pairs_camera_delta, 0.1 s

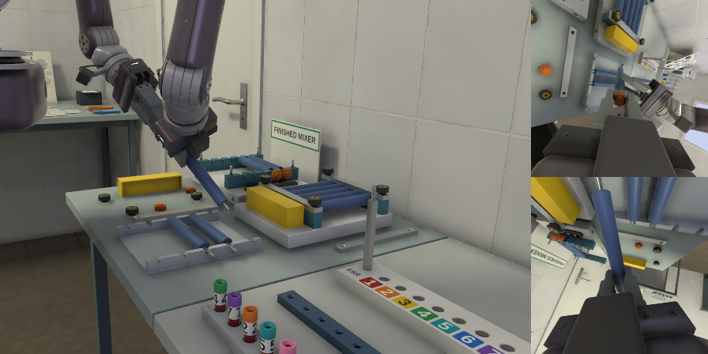R -145 -42 904, -14 42 90, -78 51 -36, 21. L -202 -107 936, 61 75 -26, 40 -57 -72, 23. Base. Camera 339, 3 -97 -25

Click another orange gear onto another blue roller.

R: position x=+0 y=+0 z=+0 grip=-21 | L: position x=+4 y=+4 z=-3 grip=-23 | base forward=+0 left=+0 turn_left=+0.0
